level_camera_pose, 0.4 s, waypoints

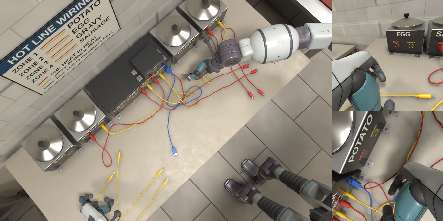R 87 1174 354, -75 45 -49, 28 88 38, 14, tips 24 34 133, 26 83 135, 9 54 93. L -321 1221 -183, 3 91 41, 98 6 -20, 30, tips 24 -23 135, 24 -93 136, 9 -54 93. Base. Camera 1260, -2 98 17, 100 2 0
R522794339425545451528588538014t500500500i500500500m500500500 L420805204503591541598506480030t500500500i500500500m500500500 B500500500

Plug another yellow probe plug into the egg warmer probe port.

R522793338425545451528588538014 L420800204503591541598506480020t500494499i501507499m500500499
